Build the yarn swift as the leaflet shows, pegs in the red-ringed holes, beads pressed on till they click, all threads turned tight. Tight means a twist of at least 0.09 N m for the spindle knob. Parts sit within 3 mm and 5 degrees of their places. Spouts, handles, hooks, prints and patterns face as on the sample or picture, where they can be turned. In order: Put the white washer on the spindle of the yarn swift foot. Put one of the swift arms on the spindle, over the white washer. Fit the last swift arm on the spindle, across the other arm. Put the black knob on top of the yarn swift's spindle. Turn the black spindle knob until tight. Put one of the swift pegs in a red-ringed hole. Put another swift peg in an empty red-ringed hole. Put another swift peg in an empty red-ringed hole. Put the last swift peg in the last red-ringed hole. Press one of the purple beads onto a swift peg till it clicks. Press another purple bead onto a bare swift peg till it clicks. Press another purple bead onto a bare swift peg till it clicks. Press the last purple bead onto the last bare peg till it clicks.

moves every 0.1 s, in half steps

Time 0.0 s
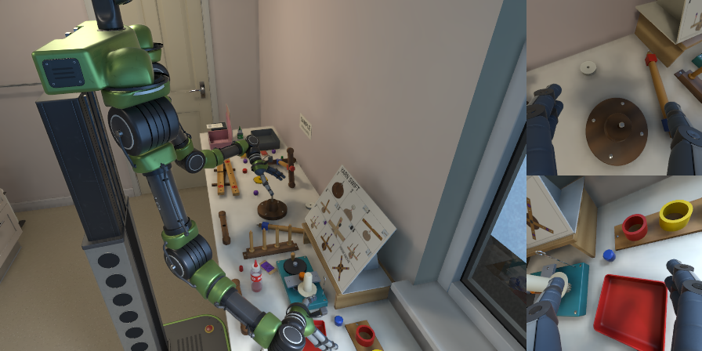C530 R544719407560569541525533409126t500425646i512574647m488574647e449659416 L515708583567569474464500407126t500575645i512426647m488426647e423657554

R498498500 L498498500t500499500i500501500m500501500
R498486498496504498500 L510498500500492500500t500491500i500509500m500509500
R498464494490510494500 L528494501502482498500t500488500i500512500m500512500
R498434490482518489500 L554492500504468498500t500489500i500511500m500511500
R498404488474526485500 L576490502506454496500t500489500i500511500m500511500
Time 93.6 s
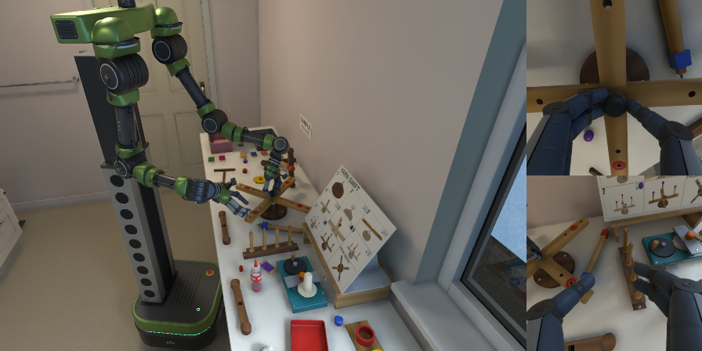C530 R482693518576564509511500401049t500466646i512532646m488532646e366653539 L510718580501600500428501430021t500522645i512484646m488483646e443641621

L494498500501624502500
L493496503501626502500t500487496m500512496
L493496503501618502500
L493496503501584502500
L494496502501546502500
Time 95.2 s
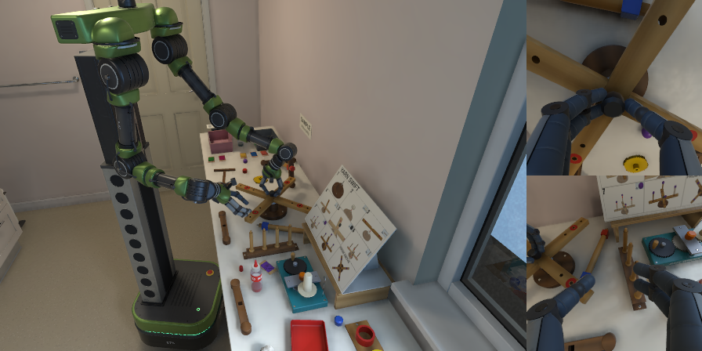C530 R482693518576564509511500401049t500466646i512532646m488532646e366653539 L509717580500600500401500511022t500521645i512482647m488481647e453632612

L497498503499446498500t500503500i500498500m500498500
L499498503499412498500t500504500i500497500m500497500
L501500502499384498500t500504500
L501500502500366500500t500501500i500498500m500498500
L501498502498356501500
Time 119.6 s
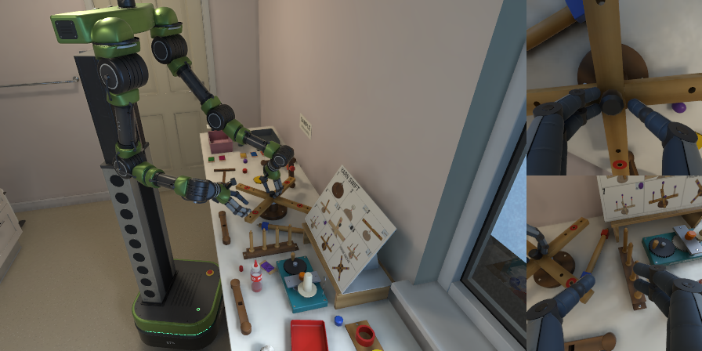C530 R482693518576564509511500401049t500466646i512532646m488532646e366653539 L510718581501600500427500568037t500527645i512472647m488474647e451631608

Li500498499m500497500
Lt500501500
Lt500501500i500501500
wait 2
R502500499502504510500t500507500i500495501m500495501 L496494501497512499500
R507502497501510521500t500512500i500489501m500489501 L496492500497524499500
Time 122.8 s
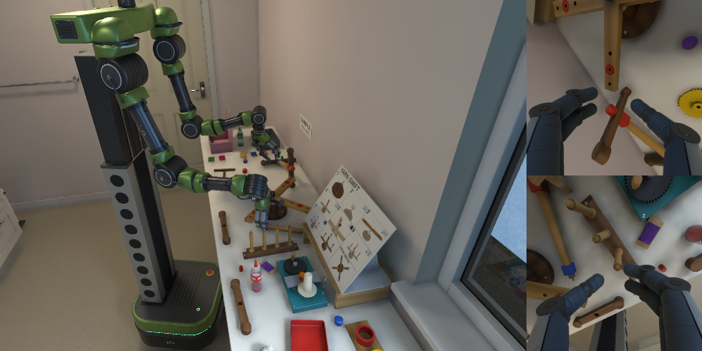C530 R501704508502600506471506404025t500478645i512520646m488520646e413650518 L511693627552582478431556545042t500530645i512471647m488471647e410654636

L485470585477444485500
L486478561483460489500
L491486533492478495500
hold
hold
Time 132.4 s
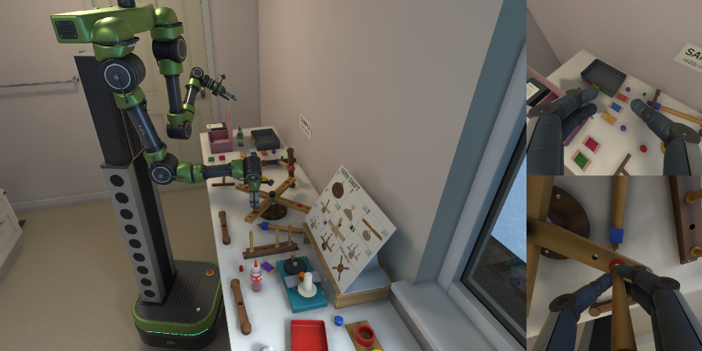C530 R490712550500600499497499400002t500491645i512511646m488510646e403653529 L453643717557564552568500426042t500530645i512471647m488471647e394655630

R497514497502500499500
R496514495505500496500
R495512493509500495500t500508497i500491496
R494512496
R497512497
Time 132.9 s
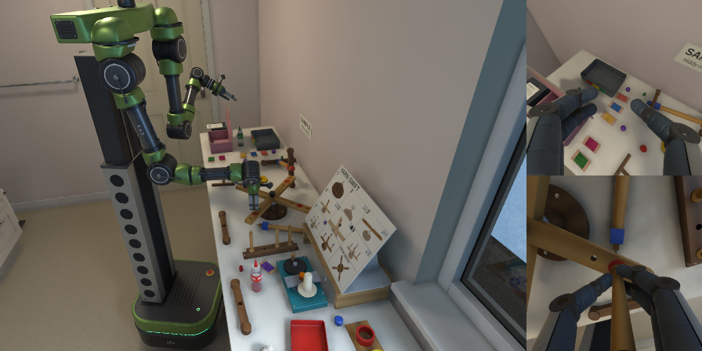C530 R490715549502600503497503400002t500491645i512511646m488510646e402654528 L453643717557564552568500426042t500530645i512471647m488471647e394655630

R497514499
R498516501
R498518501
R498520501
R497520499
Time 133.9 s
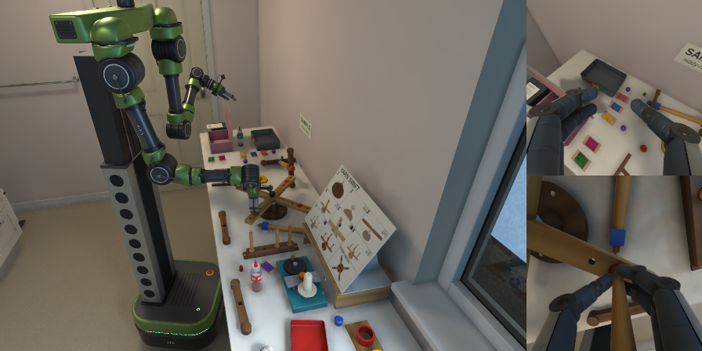C530 R490718549503600503497503400001t500492645i512511646m488510646e402654528 L453643717557564552568500426042t500530645i512471647m488471647e394655630

hold
hold
hold
hold
R496496501496500501500t500506498i500495498m500495498
R497492503493500505500t500502499i500498499m500498499
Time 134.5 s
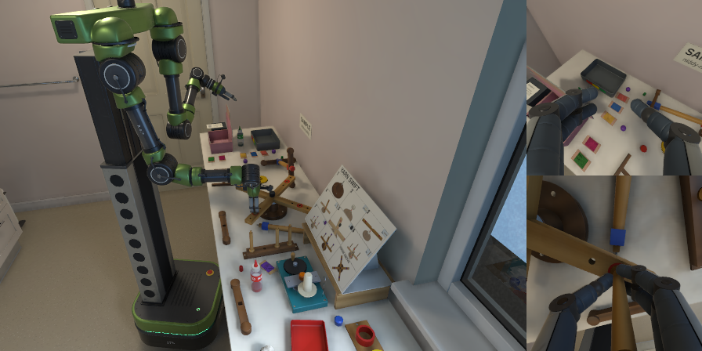C530 R490718550502600503497503400002t500492645i512511646m488510646e402654528 L453643717557564552568500426042t500530645i512471647m488471647e394655630

R499490503493500505500t500499500i500501500m500501500
Rt500498500i500502500m500502500
Rt500497500i500503500m500503500
Rt500495500i500505500m500505500
Rt500488500i500512500m500512500
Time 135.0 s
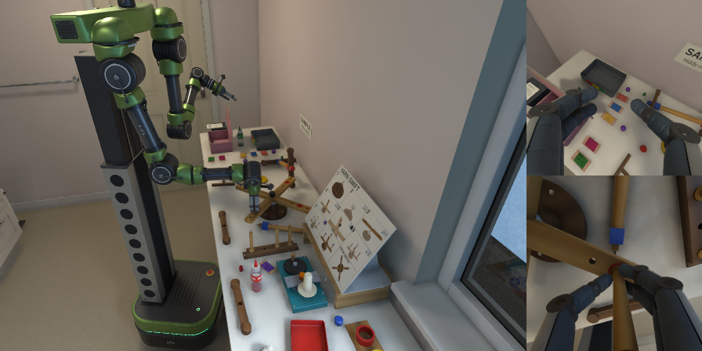C530 R490717550500600500497500400008t500488645i512514646m488513646e403654529 L453643717557564552568500426042t500530645i512471647m488471647e394655630

Ri500513500m500513500
Ri500508500m500508500
Ri500501500m500502500
R498494501t500500501i500496500m500497500
R498482501
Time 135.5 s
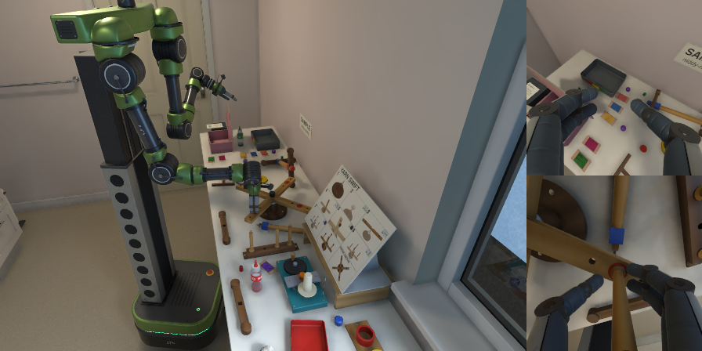C530 R490717550500600500497500400028t500478645i512523646m488523646e403653529 L453643717557564552568500426042t500530645i512471647m488471647e394655630

R498466501
R497446499
R497422499
R499392498
R498384490500502500500
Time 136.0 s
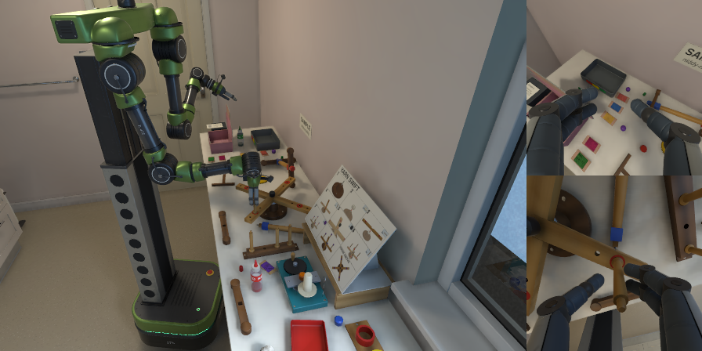C530 R490704550500600500497500400025t500478646i512521646m488521646e403654529 L453643717557564552568500426042t500530645i512471647m488471647e394655630

R495396476500506500500
R489430447500514500500
R482466413501522502500
R475494381501528502500
R471510359503534501500
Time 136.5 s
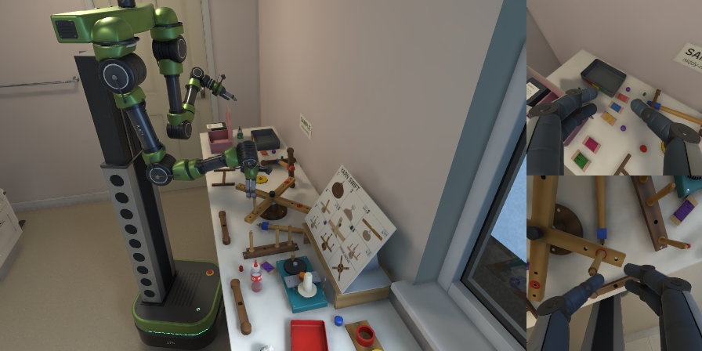C530 R488691538500600500486500401025t500478646i512521646m488521646e401654526 L453643717557564552567500426042t500530645i512471647m488471647e394655630

R468516345502538499500
R467520342502540499500
R466520340500540500500
R466522340500540500500
R467522342500538500500
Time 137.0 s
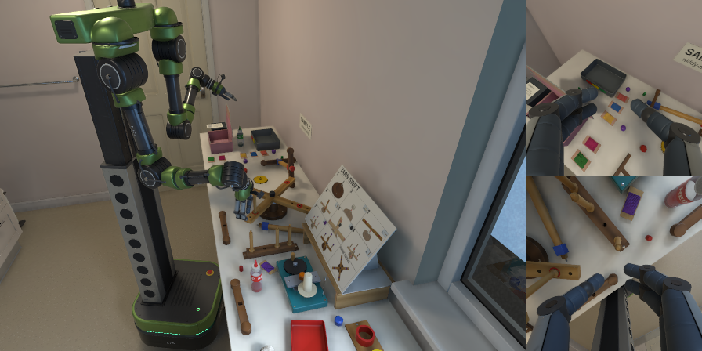C530 R482695505501600503459503409025t500478646i512521646m488521646e397654523 L453643716557564552567500426042t500530645i512471647m488471647e394655630

R470522345501538497500
R471518359499534498500
R475514381499530498500
R482510417500520500500
R490506455
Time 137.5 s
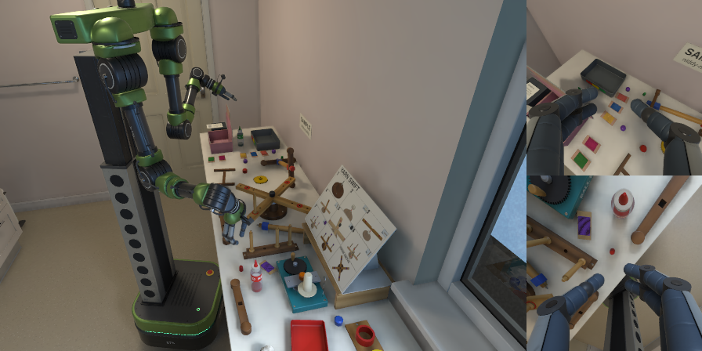C530 R476699478502600504439504421025t500478646i512521646m488521646e398654517 L453643716557564552567500426042t500530645i512471647m488471647e394655630

R496500482498504501500
hold
hold
R498500501
B500500501
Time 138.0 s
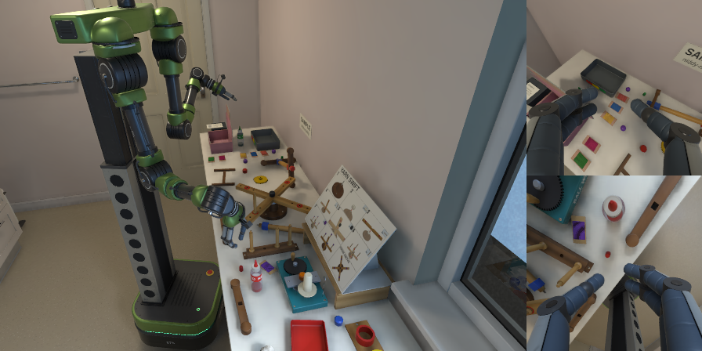C530 R476699476502600503437503422025t500478646i512521646m488521646e399653516 L453643716557564552568500426042t500530645i512471647m488471647e394655630

B499504509
B498510525
B497516542
B496521555
B495524563
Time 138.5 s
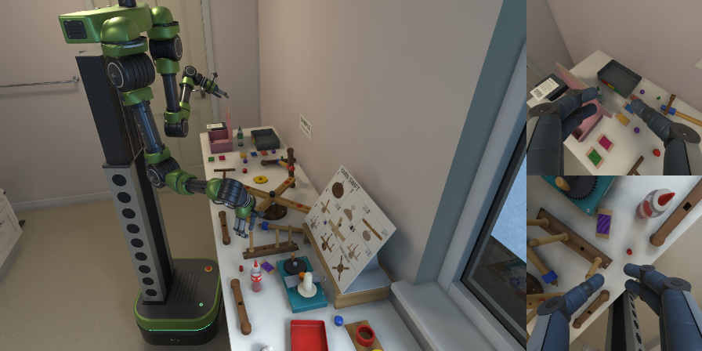C530 R487699493502600503447504415025t500478646i512521646m488521646e406654526 L437643730550564558575501434042t500530645i512471647m488471647e388655639

B494525565
B494524562
B495520553
B497515540
B498508523
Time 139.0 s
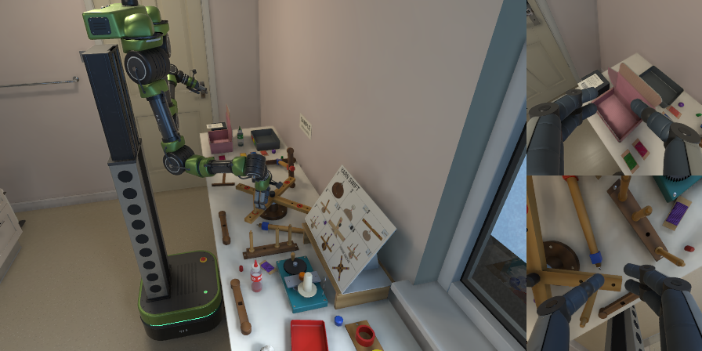C530 R501698533501600503466503406025t500478646i512521646m488521646e415653546 L402644754537564567587500451042t500530645i512471647m488471647e375655653

hold
hold
hold
hold
hold
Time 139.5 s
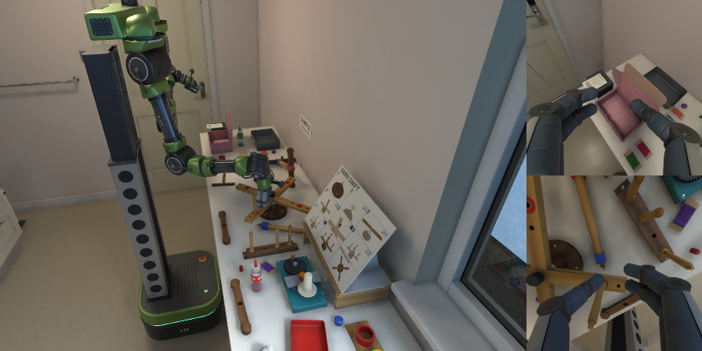C530 R502699534501600503467504406025t500478646i512520646m488521646e416653547 L401643753536564568588500453042t500530645i512471647m488471647e374655654

hold
R486498482500508500500
R477498454500516500500
R463500421502526498500
R450500399502532498500
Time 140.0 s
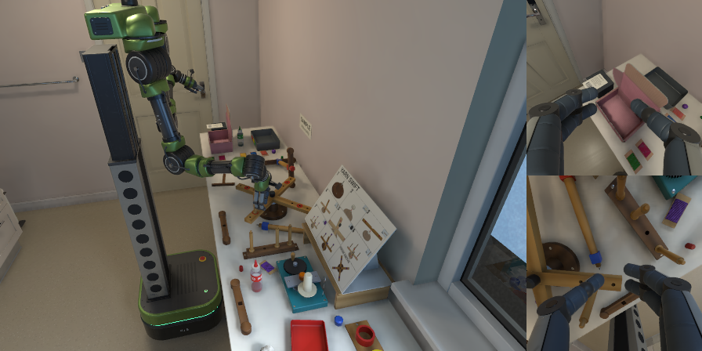C530 R499699529501600504460504408025t500478646i512520646m488521646e414654547 L400643755536564568588500453042t500530645i512471647m488471647e374655654

R442508387502536498500
R440518389502538498500
R448524405502534498500
R461526425500526500500
R475518454500516500500
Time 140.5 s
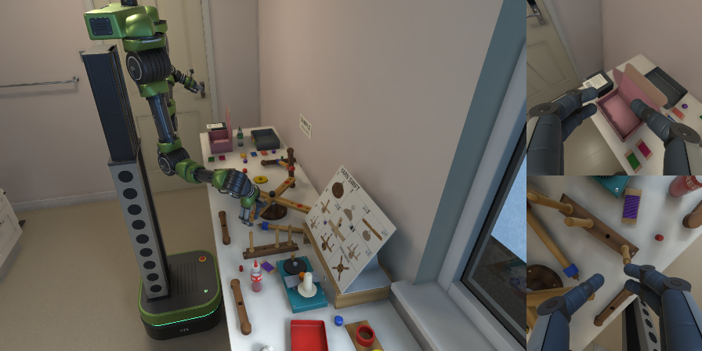C530 R488702508504600505439507421025t500478646i512521646m488521646e409654545 L400643754536564568588500453042t500530645i512471647m488471647e374655654

R488510476
hold
R498500498498500500500
R498498500
hold
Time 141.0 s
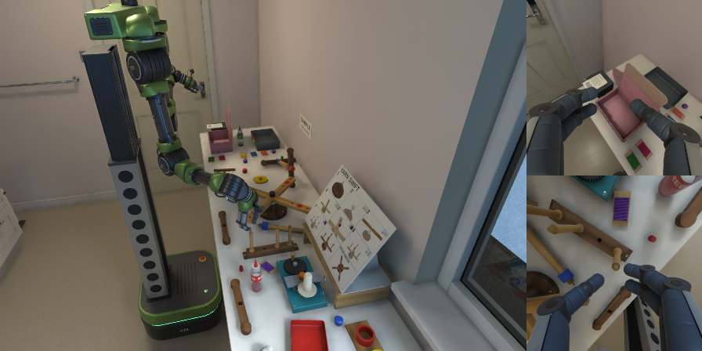C530 R487704505504600505436506423025t500478646i512520646m488521646e409654545 L400643754536564568588500453042t500530645i512471647m488471647e374655654

R500510502
R504530504
R506554506
R504570504
R502580502
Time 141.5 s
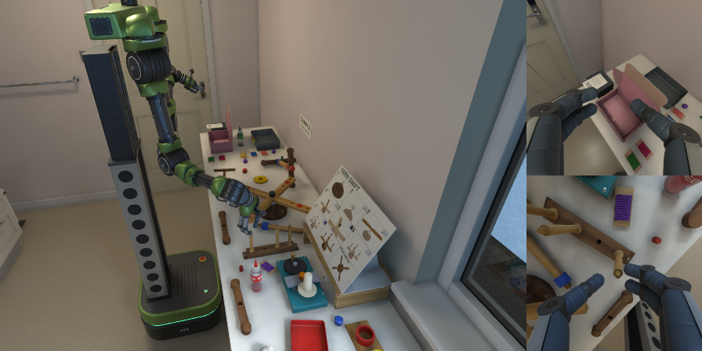C530 R488711505504600504436506423025t500478646i512520646m488521646e409654545 L400643754536564568588500453042t500530645i512471647m488471647e374655654

R498584500
R498584500
R496580500
R496568500
R496552502
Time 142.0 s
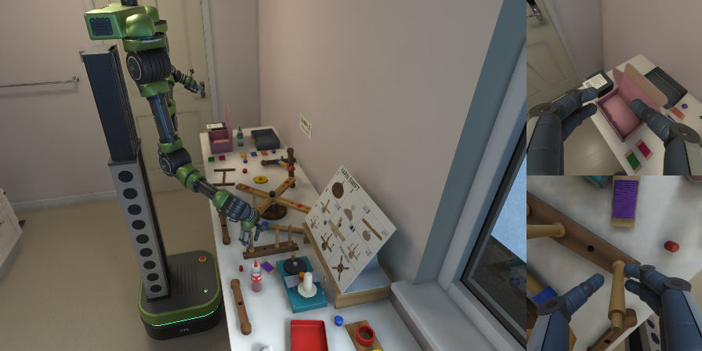C530 R488728505504600505436506423025t500478646i512520646m488521646e411654544 L400643754536564568588500453042t500530645i512471647m488471647e374655654

R498534500
R498518500
hold
hold
hold
Rt500505499i500497500m500496500
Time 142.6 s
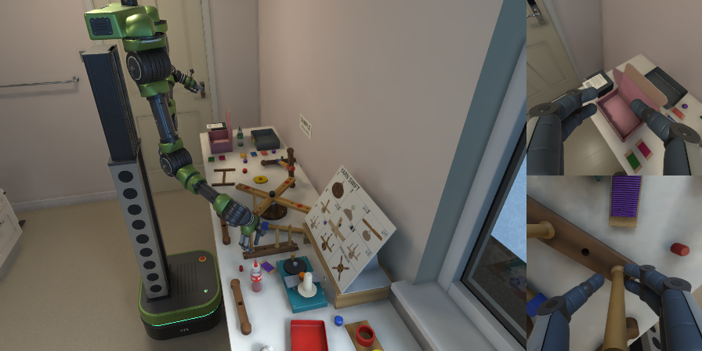C530 R488733505504600504436506423025t500478646i512520646m488521646e412654543 L400643754536564568588500453042t500530645i512471647m488471647e374655654

Rt500506499i500496500
Ri500496500m500495500
Rt500505500i500496500m500495500
Rt500504500i500496500m500495500
Rt500504500i500496500m500495500
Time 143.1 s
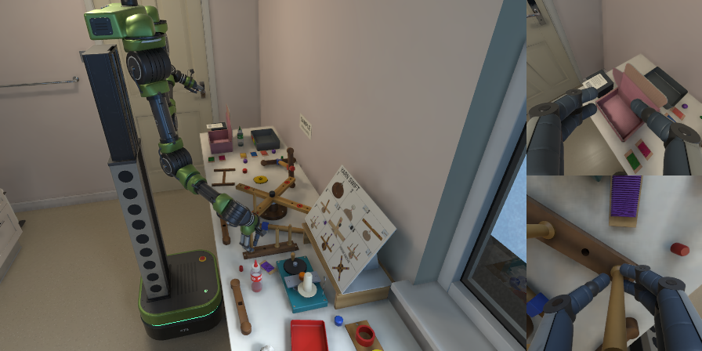C530 R488733505504600504436506423011t500486645i512515646m488514647e412654543 L400643754536564568588500453042t500530645i512471647m488471647e374655654

Rt500504500i500496500m500495500
Rt500504500i500496500m500495500
Rt500504500i500496500m500499500
Rt500499500i500496500
Rt500501499i500499500m500498499
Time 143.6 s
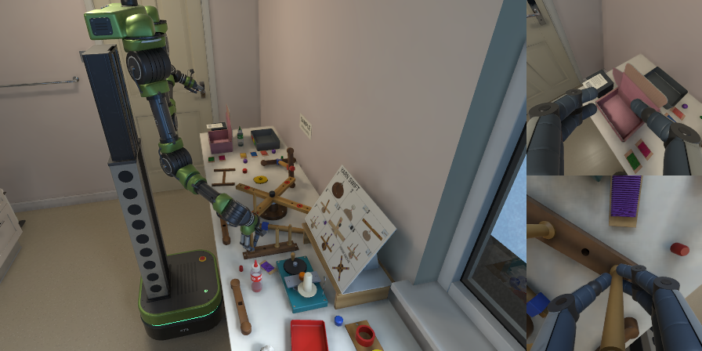C530 R488733505504600504436506423006t500488646i512511647m488512647e412654543 L400643754536564568588500453042t500530645i512471647m488471647e374655654

Rt500505498i500497499m500494498
Rt500508497i500496498m500493498
hold
R500496500
R500488500i500496498
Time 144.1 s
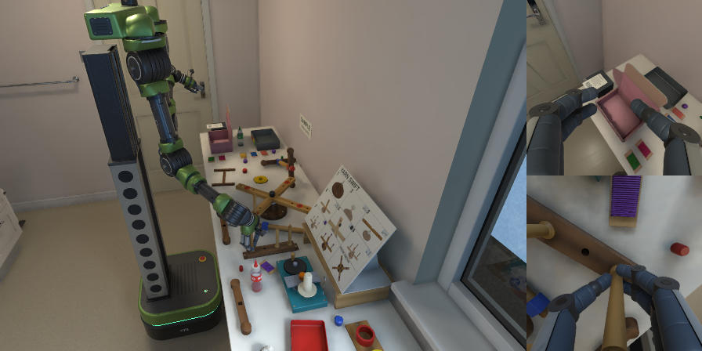C530 R488733505504600504436506423003t500490645i512511646m488510647e412654543 L400643754536564568588500453042t500530645i512471647m488471647e374655654

R500474500i500495498
R498456502t500507497
R494442508500498500500m500493497
R482434524500490500500
R467434547500482500500
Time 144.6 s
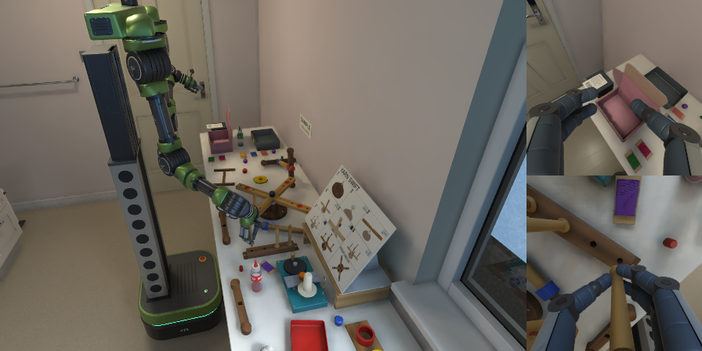C530 R487723507504600504439506421003t500490645i512511646m488510647e409654545 L400643754536564568588500453042t500530645i512471647m488471647e374655654

R449432573500470500500t500507497i500494497
R434430597500462500500t500508497i500493497m500492497
R424428611502454500500
R422430621502452502500
R428438629502454502500
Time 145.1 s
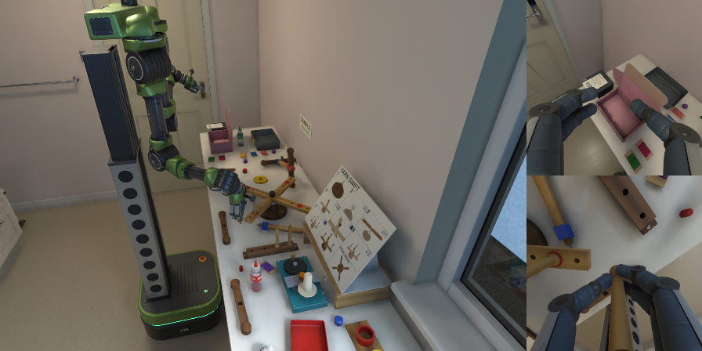C530 R473708528503600505464505407002t500490645i512510646m488510647e396655556 L400643754536564568588500453042t500530645i512471647m488471647e374655654

R437450639502460502500
R453468649502468500500
R467484657502474500500
R481496660502478500500
R495506660502482500500
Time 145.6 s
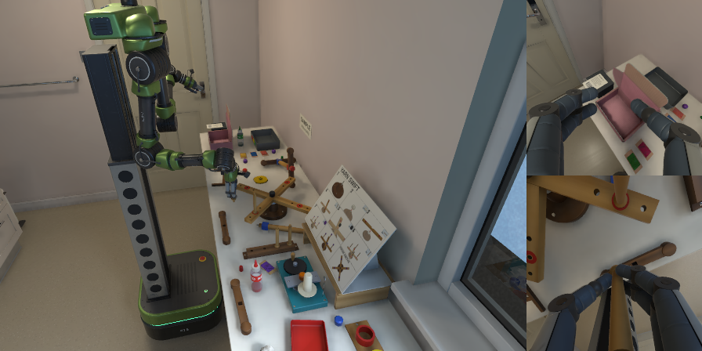C530 R466703560501600505484505401002t500490645i512510646m488510647e379653559 L400643754536564568588500453042t500530645i512471647m488471647e374655654

R515514658502484500500
R535520655502486500500
R551524649504488500500
R557526641504490500500
R552524621504492500500
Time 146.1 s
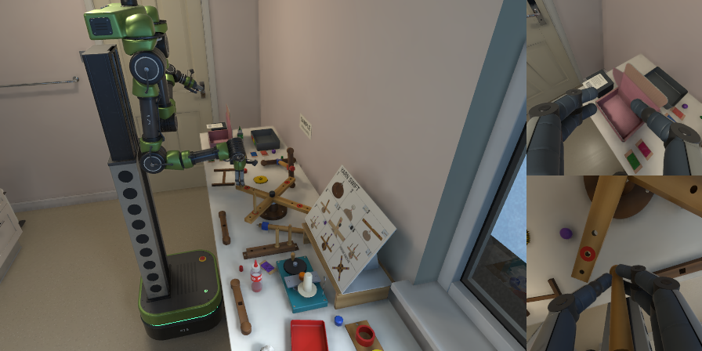C530 R474707591500600505494505400002t500490645i512510646m488510647e386654552 L400643754536564568588500453042t500530645i512471647m488471647e374655654

R542518595502492500500
R527512559
R513506530
hold
hold
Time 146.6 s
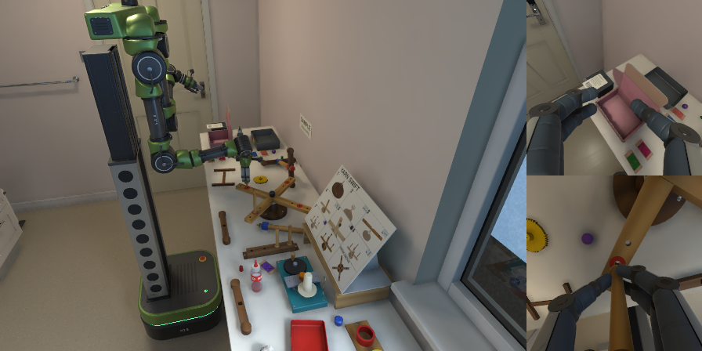C530 R478709601500600505497505400002t500490645i512510646m488510647e396655553 L400643754536564568588500453042t500530645i512471647m488471647e374655654

hold
hold
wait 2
R500498498
R500498496
hold
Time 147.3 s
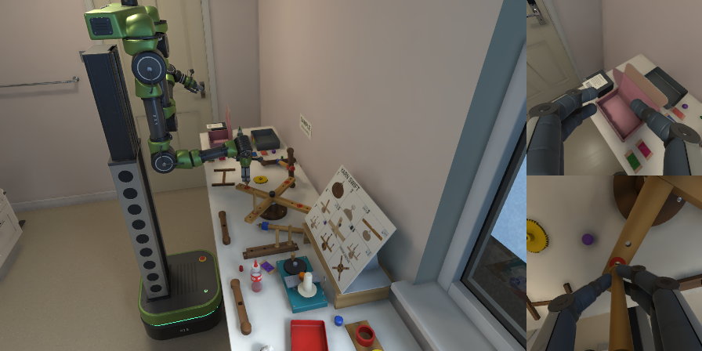C530 R478709601500600506497506400002t500490645i512510646m488510647e396655553 L400643754536564568588500453042t500530645i512471647m488471647e374655654

hold
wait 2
R498504500498500498500
R498508502494500498500
R498512502490500498500
R500512504
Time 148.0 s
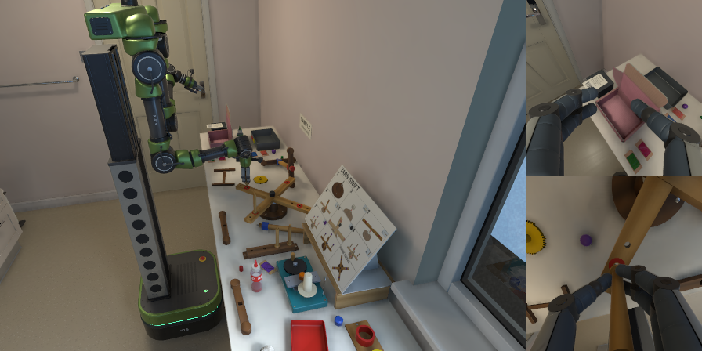C530 R478710601501600503497503400002t500490645i512510646m488510647e396655553 L400643754536564568588500453042t500530645i512471647m488471647e374655654

R500514502494500500500
R498514500
R496514500498500498500
R494514500496500494500
R492514500496500492500
